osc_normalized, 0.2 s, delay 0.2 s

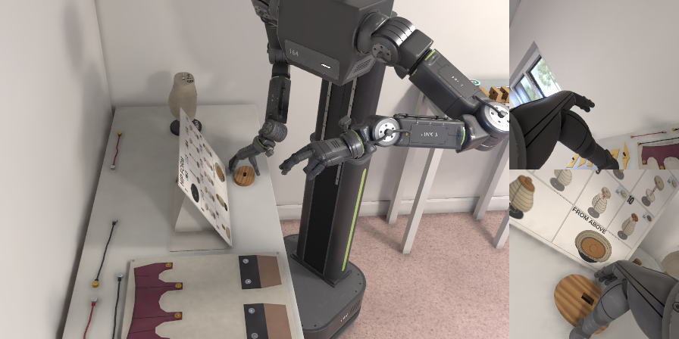R 149 -221 23, 5 4 -100, 62 -79 0, 81, tips 12 -11 103, 18 89 104, 4 89 105, -11 91 102, -24 88 86. L 470 262 463, 50 -35 -79, -81 14 -57, 81, tips 13 10 103, 20 -89 104, 5 -89 105, -8 -33 56, -18 -33 50. Base. Camera 1168 784 1124, -58 -54 -60, -70 71 4

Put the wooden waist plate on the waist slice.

[0.006, -0.001, -0.026, 0.000, 0.000, 0.000, -1.00, 0.000, 0.000, 0.000, 0.000, 0.000, 0.000, 0.000, 0.000, 0.000, 0.000, 0.000, 0.000, 0.000, 0.000, 0.000, 0.000, 0.000, 0.000, 0.000, 0.000, 0.000, -1.00, 0.000, 0.000, 0.000, 0.000, 0.000, 0.000, 0.000, 0.000, 0.000, 0.000, 0.000, 0.000, 0.000, 0.000, 0.000, 0.000, 0.000, 0.000]
